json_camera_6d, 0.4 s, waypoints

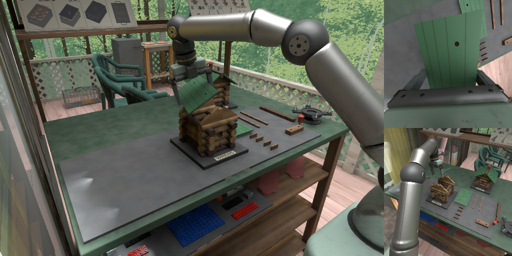R 11 -112 851, 22 84 49, 94 -32 13, 109. Camera 504, 0 -90 -44
{"arm": {"position": [0.011, -0.112, 0.851], "rotation": [-0.266, -0.433, 0.861, 0.938, -0.322, 0.128], "gripper": 0.109}}

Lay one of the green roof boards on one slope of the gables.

{"arm": {"position": [0.000, -0.071, 0.856], "rotation": [-0.515, -0.379, 0.769, 0.831, -0.443, 0.338], "gripper": 0.106}}
